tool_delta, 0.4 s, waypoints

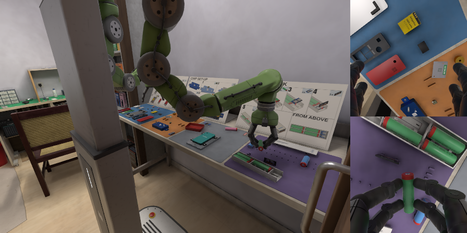R 338 351 594, 1 100 1, -90 0 43, 13, tips 18 -15 146, 18 14 146, -18 14 146, -18 -15 147. L -177 272 1160, 0 100 0, 99 0 15, 126, tips 18 74 147, 18 -74 147, -18 -74 147, -18 74 147. Base. Camera 409, -2 34 94, 100 6 0

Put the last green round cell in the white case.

R566502499500501420487t500509496i500486495m500488495r500513495 L500500500500500502500 B500500500
